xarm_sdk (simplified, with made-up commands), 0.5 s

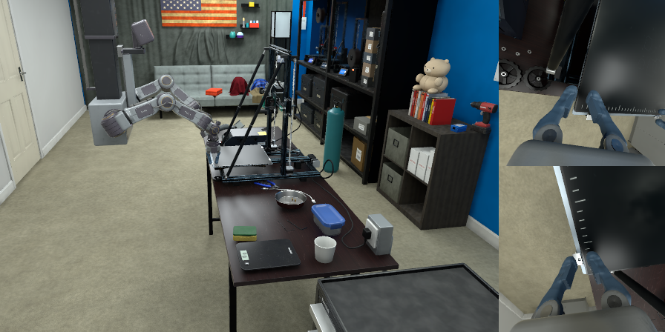R 502 -123 119, 0 0 -100, 100 6 0, 15. L 531 152 123, 42 -29 -86, 0 -95 32, 15. Base. Camera 353 -1995 858, 17 91 -38, 98 -18 1
right.set_servo_cartesian([502.1, -123.2, 118.9, 179.8, 0.1, 93.4])
right.set_gripper_position(176)
left.set_servo_cartesian([530.9, 152.2, 122.9, 159.5, -23.4, 8.1])
left.set_gripper_position(174)
base.move(0.0, 0.0, 0.0)

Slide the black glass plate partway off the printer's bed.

right.set_servo_cartesian([503.8, -124.5, 137.7, 179.7, -5.7, 77.3])
right.set_gripper_position(177)
left.set_servo_cartesian([530.8, 152.3, 122.9, 159.5, -23.4, 8.1])
base.move(-0.1, 0.2, 0.0)
